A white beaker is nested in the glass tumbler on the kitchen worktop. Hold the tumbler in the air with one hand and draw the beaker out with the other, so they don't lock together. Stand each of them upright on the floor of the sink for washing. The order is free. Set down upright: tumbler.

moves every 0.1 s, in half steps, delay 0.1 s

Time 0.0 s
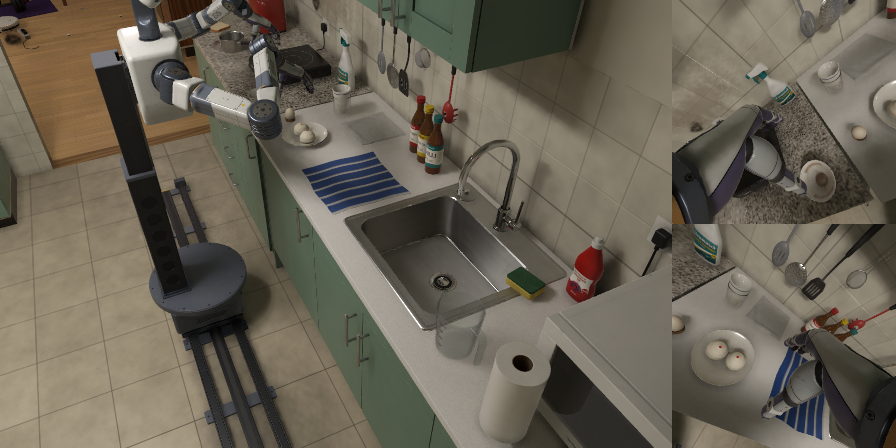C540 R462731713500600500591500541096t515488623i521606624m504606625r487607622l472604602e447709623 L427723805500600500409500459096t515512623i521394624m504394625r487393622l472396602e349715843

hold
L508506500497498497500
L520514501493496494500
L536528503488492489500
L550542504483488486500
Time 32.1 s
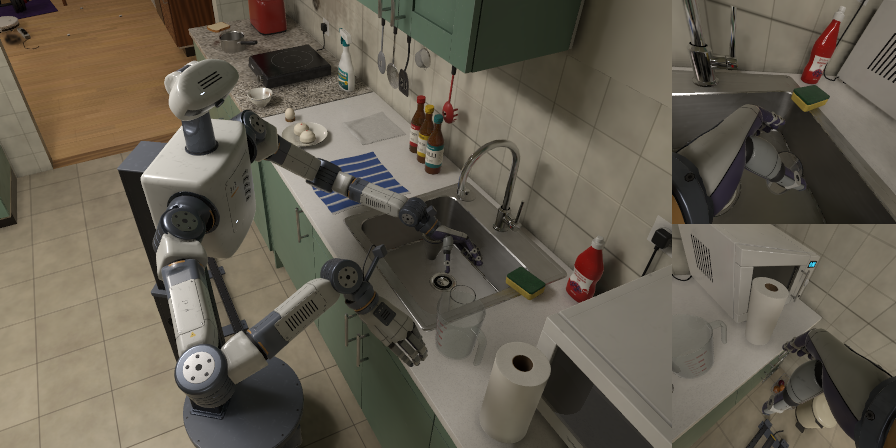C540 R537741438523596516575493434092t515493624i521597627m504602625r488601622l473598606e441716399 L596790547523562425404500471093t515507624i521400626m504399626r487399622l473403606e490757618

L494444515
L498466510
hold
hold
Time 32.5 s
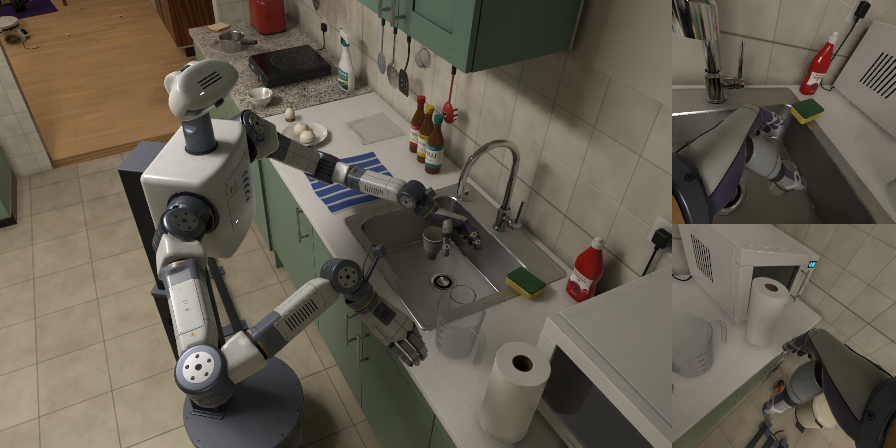C540 R537741438523596516575493434092t515493624i521597627m504602625r488601622l473598606e441716399 L595778550522562424404500471093t515507624i521400626m504399626r487399622l473403606e490754624

hold
hold
hold
hold
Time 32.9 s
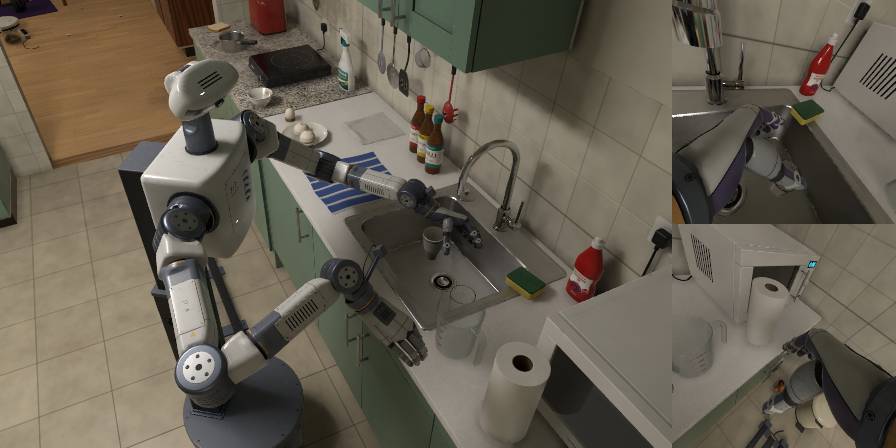C540 R537741438523596516575493434092t515493624i521597627m504602625r488601622l473598606e441716399 L595778550522562424404500472093t515507624i521400626m504399626r487399622l473403606e490754624

hold
hold
hold
hold
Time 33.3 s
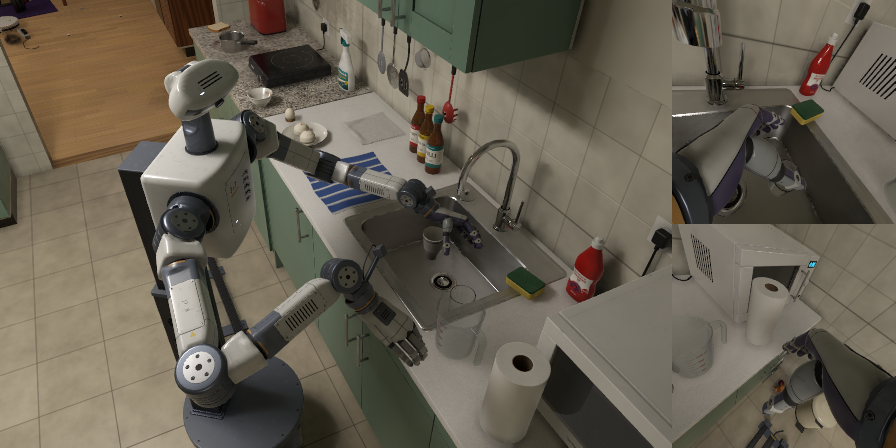C540 R537741438523596516575493434092t515493624i521597627m504602625r488601622l473598606e441716399 L595778550522561424404500472093t515507624i521400626m504399626r487399622l473403606e490754624

done
